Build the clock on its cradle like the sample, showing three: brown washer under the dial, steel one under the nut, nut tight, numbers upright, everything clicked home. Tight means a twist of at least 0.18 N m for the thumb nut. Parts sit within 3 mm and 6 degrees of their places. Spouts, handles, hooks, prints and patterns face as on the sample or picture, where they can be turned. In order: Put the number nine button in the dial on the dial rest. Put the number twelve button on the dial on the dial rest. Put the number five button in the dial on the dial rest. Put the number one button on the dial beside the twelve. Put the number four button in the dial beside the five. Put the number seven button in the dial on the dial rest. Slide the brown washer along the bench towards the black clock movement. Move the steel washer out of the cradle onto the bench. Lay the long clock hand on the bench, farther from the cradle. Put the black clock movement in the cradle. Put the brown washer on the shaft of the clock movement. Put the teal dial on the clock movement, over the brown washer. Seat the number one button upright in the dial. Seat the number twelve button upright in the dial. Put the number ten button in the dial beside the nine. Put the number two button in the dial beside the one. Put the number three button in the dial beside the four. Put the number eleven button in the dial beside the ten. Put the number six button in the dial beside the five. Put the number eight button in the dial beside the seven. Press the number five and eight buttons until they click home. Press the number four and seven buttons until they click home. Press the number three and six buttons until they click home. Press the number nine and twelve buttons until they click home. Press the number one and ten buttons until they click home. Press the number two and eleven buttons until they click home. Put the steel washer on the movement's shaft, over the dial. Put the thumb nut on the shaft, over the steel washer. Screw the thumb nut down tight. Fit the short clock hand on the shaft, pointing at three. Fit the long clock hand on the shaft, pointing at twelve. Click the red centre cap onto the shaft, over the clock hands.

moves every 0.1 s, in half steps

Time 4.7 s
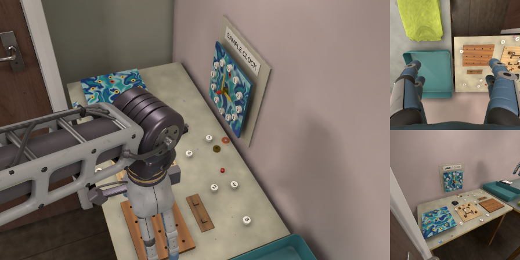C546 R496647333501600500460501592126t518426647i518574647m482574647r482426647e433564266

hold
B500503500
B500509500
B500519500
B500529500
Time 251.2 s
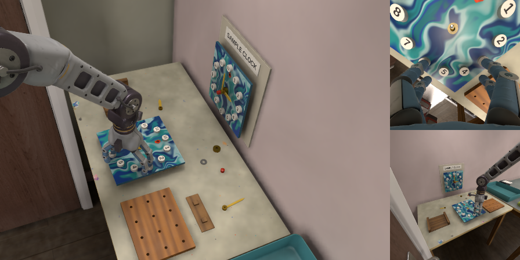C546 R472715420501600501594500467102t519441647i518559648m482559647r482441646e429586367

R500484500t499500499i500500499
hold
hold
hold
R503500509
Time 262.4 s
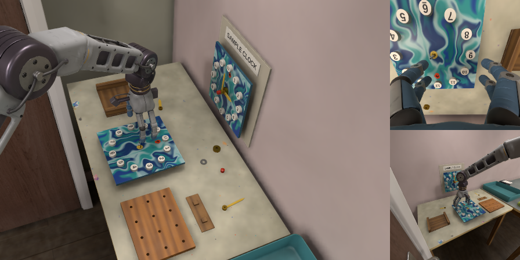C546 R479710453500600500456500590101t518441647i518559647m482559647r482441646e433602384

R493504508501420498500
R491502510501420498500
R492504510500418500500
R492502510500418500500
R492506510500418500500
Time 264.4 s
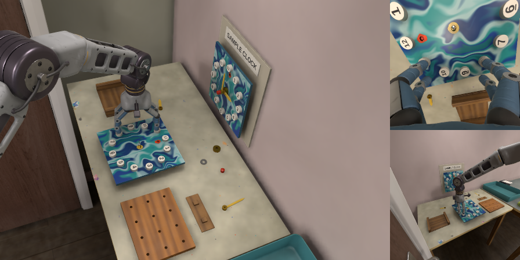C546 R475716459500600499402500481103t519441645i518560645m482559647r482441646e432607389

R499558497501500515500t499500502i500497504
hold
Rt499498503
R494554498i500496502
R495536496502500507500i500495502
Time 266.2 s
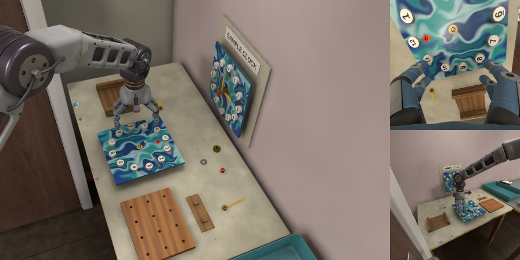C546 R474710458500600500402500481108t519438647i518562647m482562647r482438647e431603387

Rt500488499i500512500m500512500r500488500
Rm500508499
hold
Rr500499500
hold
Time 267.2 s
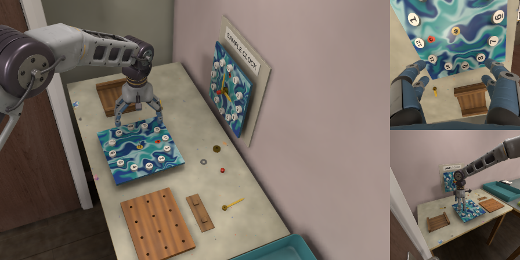C546 R476707458500600501402500482113t519436647i518565647m482565647r482435647e431602386

R560504477503512499500t500507500i500489500m500490500r500510500
R564508477504512499500t500505500i500489500m500489500r500511500
R566512477504512499500t500505500i500489500m500489500r500511500
R564514477504514499500t500506500i500489500m500489500r500512500
R564514477504514499500t500507500i500489496m500489495r500512495
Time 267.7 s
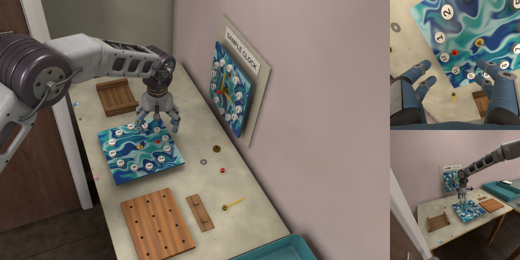C546 R493709451501600504400501494084t519448647i518547647m482547647r482453647e439605382

R564512477506516500500t500508500i500489491m500488490r500512490
R564510477506516500500t500508499i500489488m500489487r500511487
R564512477504516499500t500508495i500490487m500490488r500510488
R564512477504514499500t500508492i500490492m500490493r500509493
R564512479506514500500t500509489i500490496m500490497r500509497
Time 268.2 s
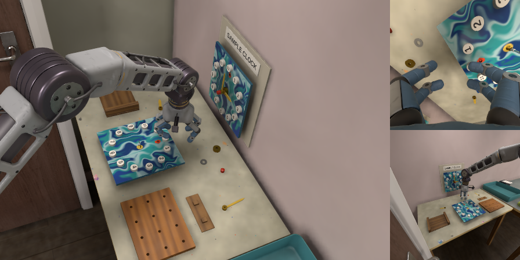C546 R508712446501600508400501506055t519460642i518531632m482530631r482470631e448609379

R564512477506514500500t500510488i500497498m500497499r500503499
R564514477504514499500t500510492i500497499m500496499r500504499
R564512477504514499500t500508496i500497500m500498500
R562516478504512499500t500507499r500502500
R552520481504510499500t500495503i500498499m500498499r500502499
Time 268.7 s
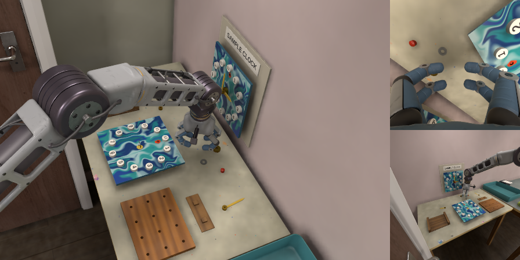C546 R525715440503599513402500519033t519474631i518524631m482524631r482476630e457615375

R543526484504508501500t500503500i500499500m500499500r500501500
R531530489502506501500
R519530494
R507528498
R504526499
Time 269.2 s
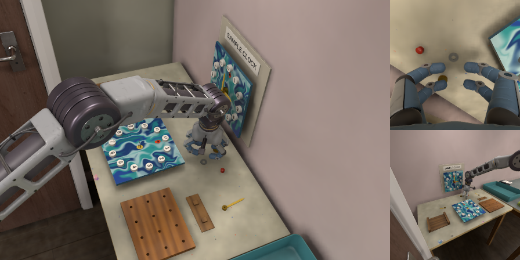C546 R531723438503599514402500522031t519477631i518523631m482523631r482477630e462622375

R503516499
hold
hold
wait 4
R500502500
R500506500
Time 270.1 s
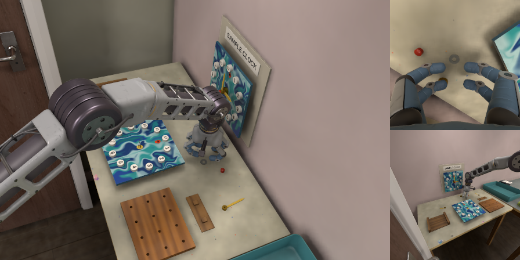C546 R531724438503599514402500522031t519477631i518523631m482523631r482477630e462623375

R500512500
R502512501
R502512501
R500512500
R500512500
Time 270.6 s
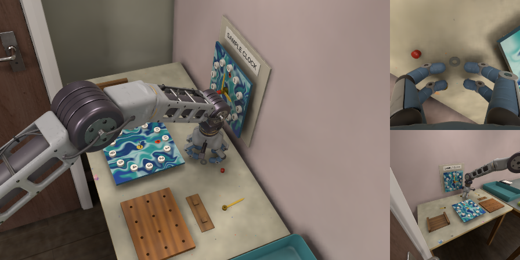C546 R531727438503599514402500522031t519477631i518523631m482523631r482477630e463624375

R500512500
R500510500
R500508500
R500506500
R500508500
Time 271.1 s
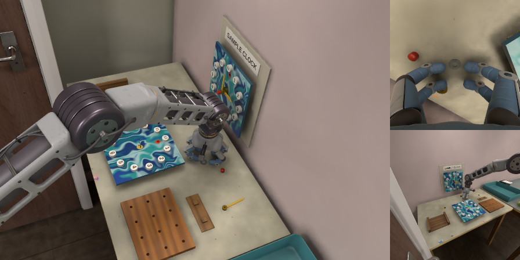C546 R531729438503599514402500522031t519477631i518523631m482523631r482477630e463626376

R500506500
R500506500
R500500500
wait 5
Rt500501500i500498500m500498500r500502500
Rt500504500i500495500m500495500r500504500
Rr500504500
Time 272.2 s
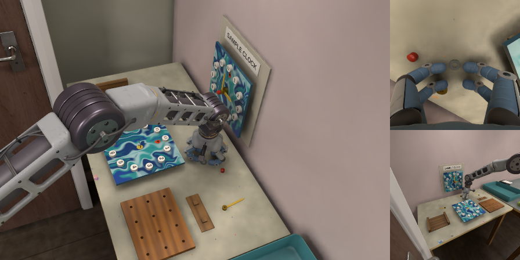C546 R531730438503599514402500522028t519478631i518522631m482522631r482478630e463626376

Rt500504500i500495500m500495500r500504500
Rt500503500i500495500m500495500r500504500
Rt500503500i500495500m500495500r500504500
Rt500503500i500495500m500495500r500504500
Rt500503500i500495500m500495500r500504501
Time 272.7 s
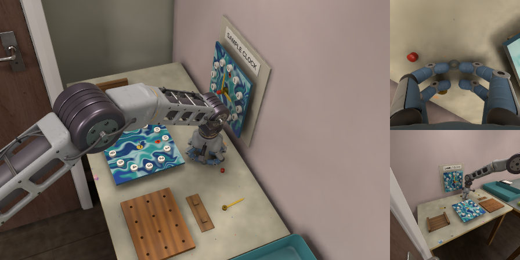C546 R531730438503599514402500522015t519483631i518514631m482514631r482485630e463626376

Rt500504500i500495500m500495500r500504501
Rt500499500i500500499m500495500r500505501
Ri500500499m500495500r500505500
Rm500495500r500506499
Rm500495500r500506500
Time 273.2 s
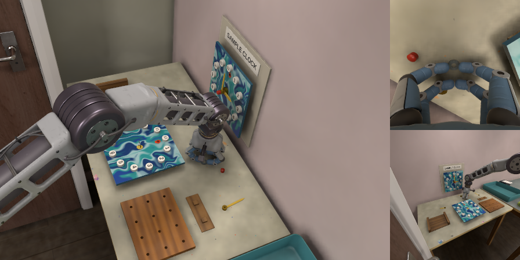C546 R531730438503599514402500522015t519483631i518514631m482506631r482492631e463626376

Rt500501500m500499500r500503500
Rt500504499i500496498m500497498r500503498
Rt500505498i500494497m500495496r500504496
hold
Rt500505498
Rr500504498
hold
Ri500493497
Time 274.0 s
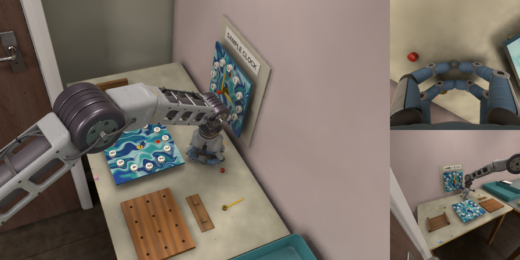C546 R531730438503599514402500522014t519484631i518514631m482505630r482493630e463626376

Rt500505498m500495498
R500492500
R500480500
R496454501
R487432502
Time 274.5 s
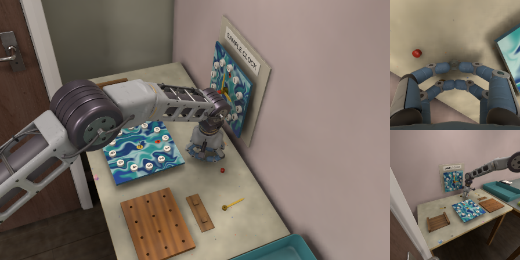C546 R530724438503599514402500522014t519484631i518514631m482505630r482493630e462624375

R455430509
R417450515
R386468522
R374478524
R370482525
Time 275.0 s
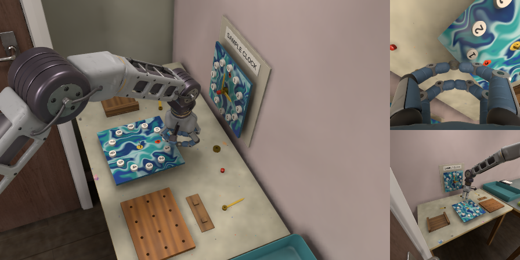C546 R507713443503599514402500522014t519484631i518514631m482505630r482493630e449606375

R370484525
R379486524
R393490520
R422500515
R453512508
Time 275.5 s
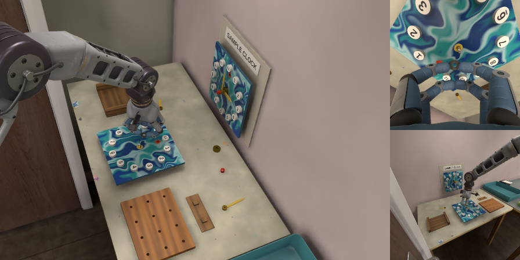C546 R481711448503599514402500522014t519484631i518514631m482505630r482493630e434595377

R482516505
hold
hold
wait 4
R499500497
R497500495
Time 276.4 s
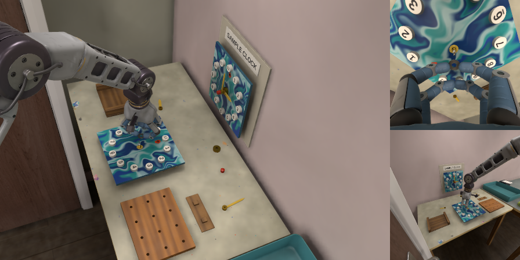C546 R480713448503599514402500522014t519484631i518514631m482505630r482493630e433595377

R499500491
R499500491
R497498489
R497498491
R497500489
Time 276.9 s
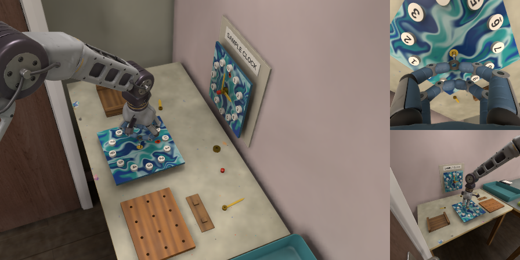C546 R479713446503599514402500522014t519484631i518514631m482505630r482493630e433594376

R497502489498500499500
R499500491
R499500496
R499502497
R500506500
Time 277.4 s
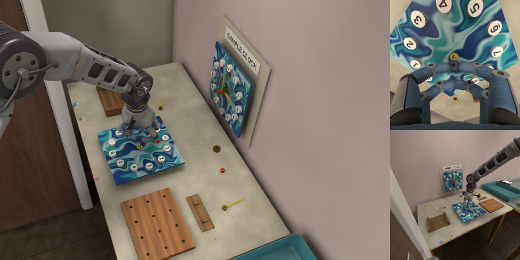C546 R479713444503599513402500522014t519484631i518514631m482505630r482493630e432593375

R500506500
R500508500
R500506500
R500510500
R500510500
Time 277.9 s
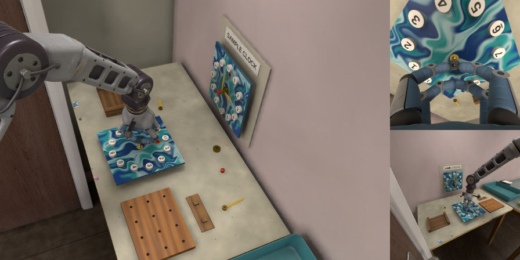C546 R479715444503599513402500522014t519484631i518514631m482505630r482493630e433594376

R500512500
R500512500
R500510500
R500510500
R500512500
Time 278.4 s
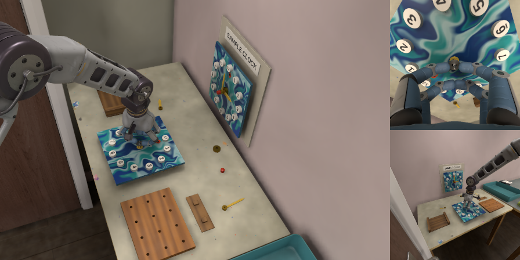C546 R479717444503599513402500522014t519484631i518514631m482505630r482493630e434595377

R500512500
R500512500
R500512500t500504498i500496499m500497499r500503499
R500512500t500501500i500499500m500499500r500501500
R500510500t500499500i500501500m500501500r500499500
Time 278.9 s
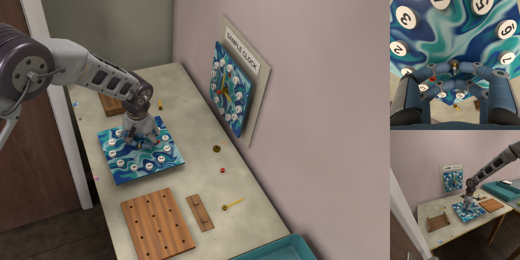C546 R479720444503599513402500522014t519485631i518515632m482505630r482493630e434597378

hold
R500500500t500498500m500501499r500499499
Rt500497500i500502500m500501499r500499499
Rt500494500i500505500m500504500r500496500
Rt500493500i500507500m500510500r500490500
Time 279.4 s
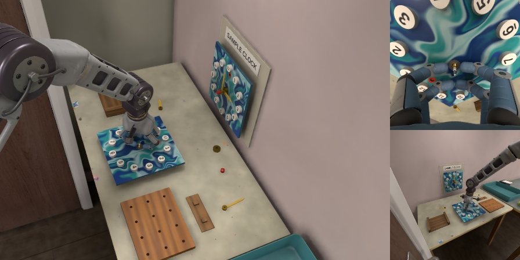C546 R479721444503599513402500522019t519481631i518517631m482507630r482490630e434597378

Rt500492501i500509500m500516501r500487501
Rt500495500r500489500
Ri500503499
Rt500498500i500500499r500497500
Rt500501500
Ri500499500
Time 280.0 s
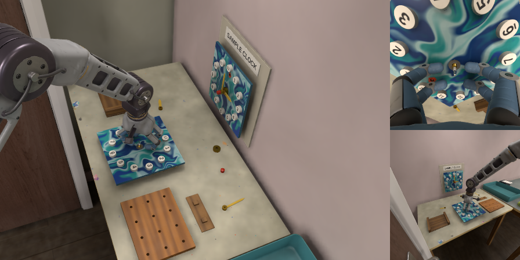C546 R479721444503599513402500522035t519473631i518524630m482523631r482477630e434597378

R500498500t500503499
hold
Rt500501500
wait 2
R500486500501504498500
R503470499503510497500t500499500i500502500m500502500r500498500
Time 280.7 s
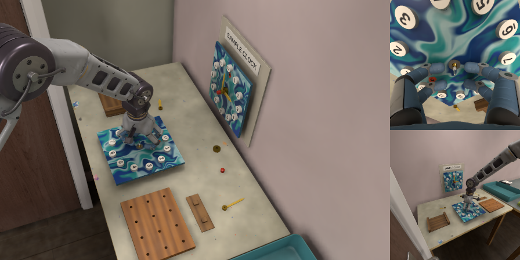C546 R479721444503599513402500522031t519476631i518524630m482523631r482477630e434596378

R513446498506524494500
R533436496507538492500
R570444491513550487500
R607470486517558487500
R631488484519560485500
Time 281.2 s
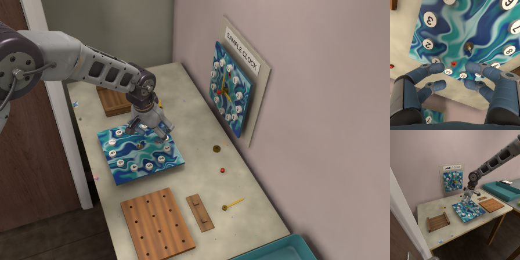C546 R492708442517597519416505554034t519475631i518525630m482525631r482475630e434591372

R637494486521558488500
R637496494520548490500
R636502502518538491500
R620514518511520493500
R604526529503508497500
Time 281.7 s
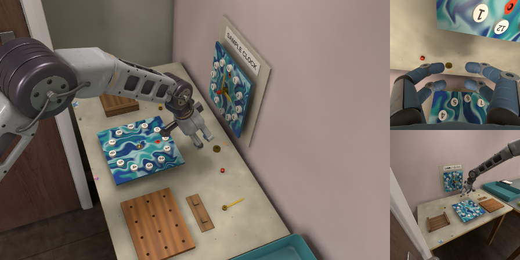C546 R526708442533592524442500581034t519475631i518525630m482525631r482475630e447601371

R579534534
R562538529
R550542522
R546546521
R537540516
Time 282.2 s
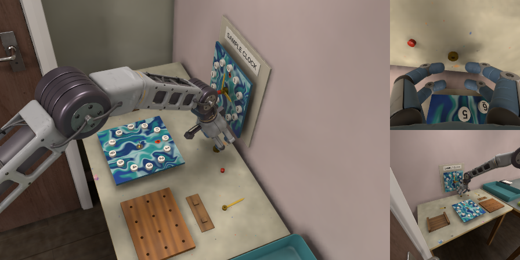C546 R542717448533592523442500581034t519475631i518525630m482525631r482475630e458619377

R525530512
R513516506
hold
hold
hold
R500500500
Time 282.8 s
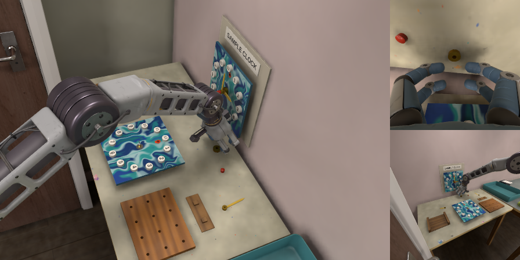C546 R545721450533592523442500581034t519475631i518525630m482525631r482475630e460625379

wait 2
R500502500
R500506500
R501510498
R501510498
R502510501
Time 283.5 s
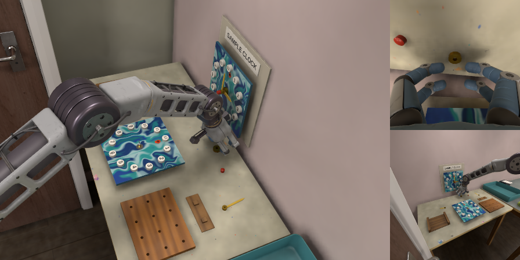C546 R545723450533592523442500581034t519475631i518525630m482525631r482475630e460625379

R502510501
R500512500
R500512500
R500514500
R500512500
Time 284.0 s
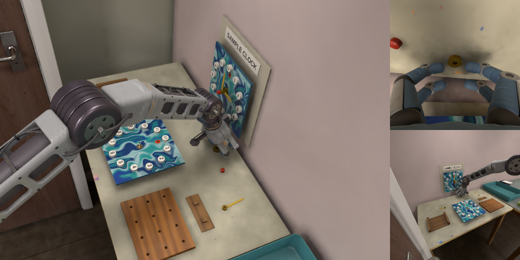C546 R546726450533591523442500581034t519475631i518525630m482525631r482475630e461627379

R498512499
R500508500
R500508500
hold
R500506500
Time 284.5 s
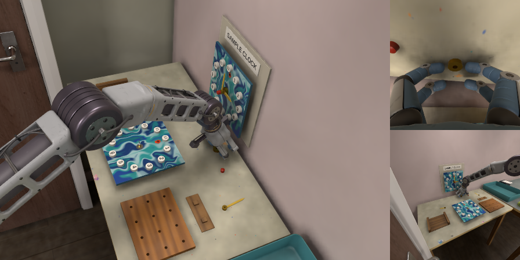C546 R546728450533591523442500581034t519475630i518525630m482525631r482475630e461628380

R500506500
R500500500
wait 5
Rt500501500m500499499
Rt500505500i500496500m500495499r500504500
Rt500506500i500495500r500505500
Rt500504500m500495500
Rt500502500i500495500m500495500r500505500
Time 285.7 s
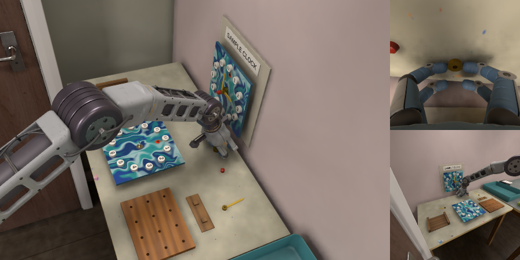C546 R546728450533592523442500581025t519480630i518521630m482520630r482479630e461628380

Rt500501500i500495500m500495500r500505500
Rt500502500m500495500r500505500
Rt500498500i500501500m500495500r500505500
Ri500501500m500495500r500505500
Rm500495500r500505500
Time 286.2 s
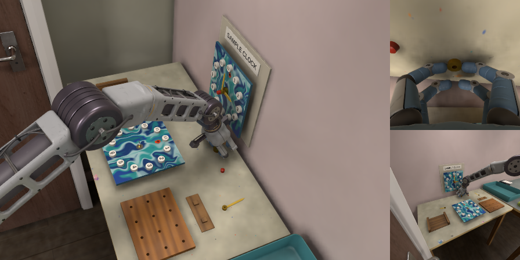C546 R546728450533592523442500581024t519480631i518519631m482514630r482486630e461628380

Rm500495500r500505500
Rm500495500r500505500
Rm500495500r500505500
Rm500495500r500505500
Rt500504499i500498499m500499499r500501499
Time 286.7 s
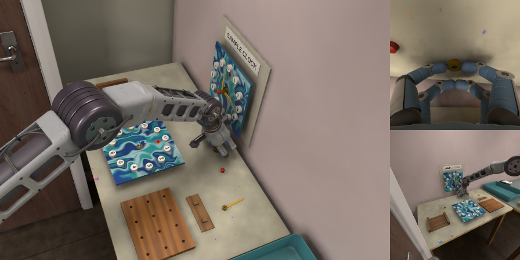C546 R546728450533592523442500581024t519479630i518519631m482507631r482493631e461628380

Rt500506499i500494498m500496497r500504497
Rt500506499
Ri500494498m500496498r500504498
Rt500504499m500496498r500504498
Ri500494498
Rr500505498
Rt500504498i500493498m500495498
R500498500
R500488500500496500500i500493497
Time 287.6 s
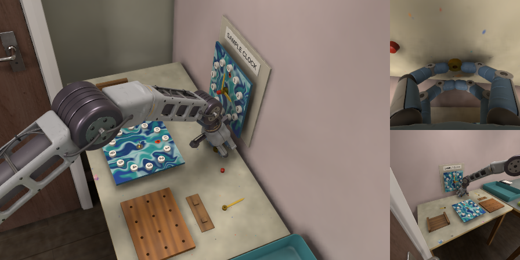C546 R546728450533592523442500581019t519483631i518518631m482506630r482494630e461628380

R492476499500492500500r500505497
R467466498499484502500t500505498m500495497
R437464499497476501500i500493497
R408466498497468503500
R389470498497462503500
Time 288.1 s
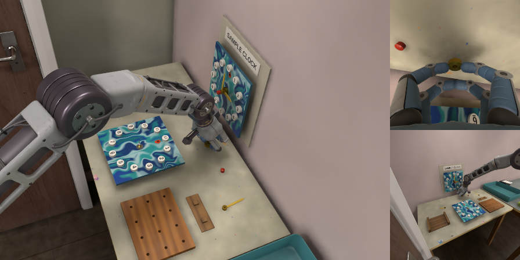C546 R534721450528592527430501571019t519483631i518518631m482506630r482494630e456616377

R380472495499458504500i500492497m500494497r500506497
R377472496499456502500t500505497i500491496
R380472495500454500500t500506497m500493496r500507496
R379472497502454501500
R379472497502456501500
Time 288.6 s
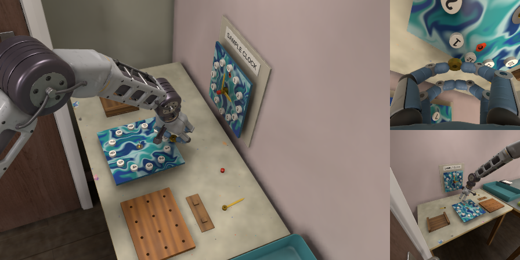C546 R507714449517592534410501544018t519483631i518518631m482506630r482494630e443598373

R385474498502460501500
R398480496502464501500
R419490497504470501500
R448502498504480501500
R473512500502490501500
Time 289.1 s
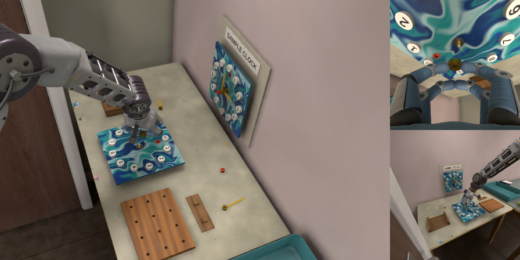C546 R481710449506591540401500514018t519483631i518518631m482506630r482494630e433589370

R490510499500496500500
R498504499
hold
hold
hold
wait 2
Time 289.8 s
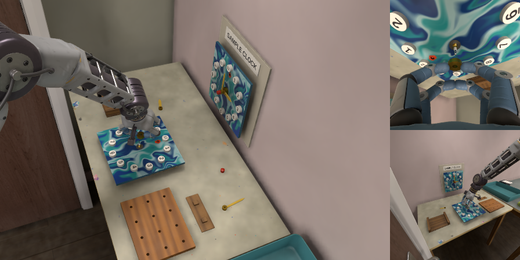C546 R479711449505591541401500511018t519483631i518518631m482506630r482494630e433589370

hold
hold
hold
R499498502498500499500
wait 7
R499500497
R498500493
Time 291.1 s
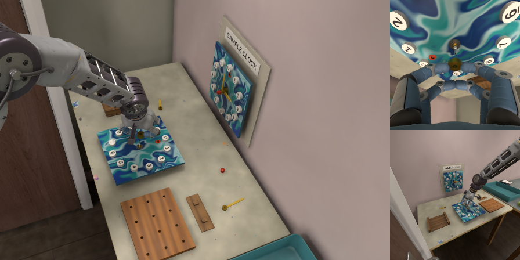C546 R479711449505592540401500511018t519483631i518518631m482506630r482494630e433589370

R497498489
R498498487
R498500487501500498500
R499500489
R499498489
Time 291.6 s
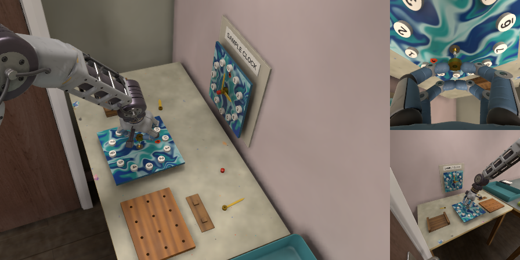C546 R479711446506591540401501511018t519483631i518518631m482506630r482494630e432588369

R499498489
R499500491
R499502496
R499504497
R500506500
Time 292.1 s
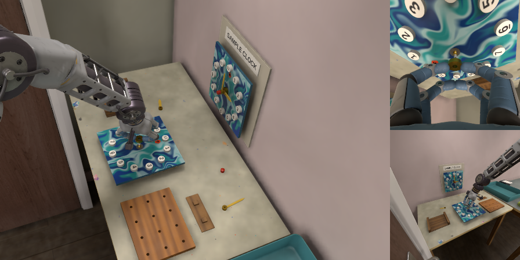C546 R479711444506591540401501511018t519483631i518518631m482506630r482494630e432587368

R500506500
R499506502
R500506500
R500510500
R500510500
